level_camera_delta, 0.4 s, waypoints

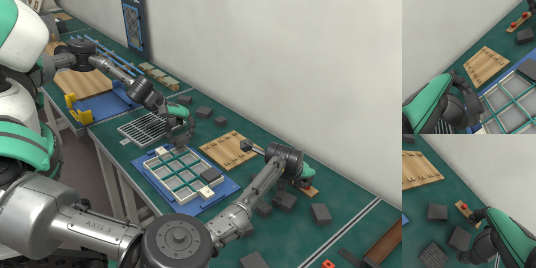R 218 618 602, 0 100 1, 62 -1 79, 63, tips 15 8 125, 24 86 126, 7 86 126, -10 40 66, -21 39 60. L -76 594 824, 2 100 0, -84 2 -53, 44, tips 15 -15 124, 23 -75 125, 6 -74 125, -10 -42 56, -22 -42 51. Base. Camera 670, -1 58 82, 100 2 0

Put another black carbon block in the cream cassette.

R500500500500501500501t500500500i500500500m500500500r500500500l500500500 L494515492500491501485t501488498i500505499m500507498r501501501l501500501 B499500500
